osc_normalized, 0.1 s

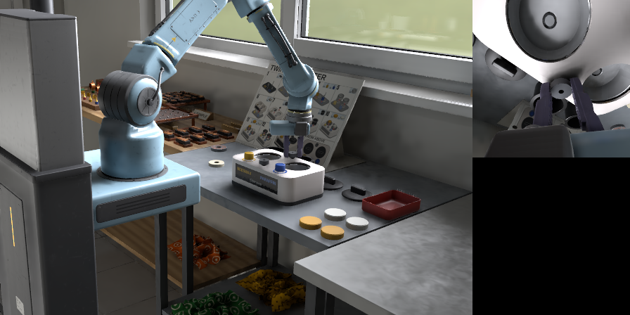R 518 -90 97, 1 0 -100, -82 57 0, 24. Base. Camera -598 -1191 556, 61 74 -29, 78 -63 2

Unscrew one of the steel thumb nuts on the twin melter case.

[0.007, 0.016, 0.000, 0.001, -0.001, 0.363, 0.55, 0.000, 0.000, 0.000]
